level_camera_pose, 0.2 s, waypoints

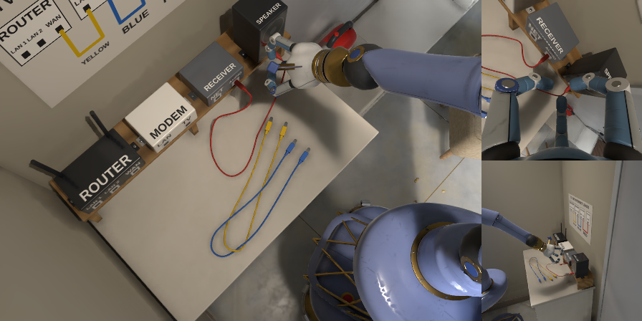R 66 783 445, -54 72 43, 41 -22 89, 28, tips 0 -22 133, 19 11 133, -19 11 133. Camera 996, -1 96 28, 100 1 0
R516696361446572543541478589028t500500500i500500500m500500500

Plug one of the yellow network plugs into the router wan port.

R517696363453570553566489574028t500500499m500501500
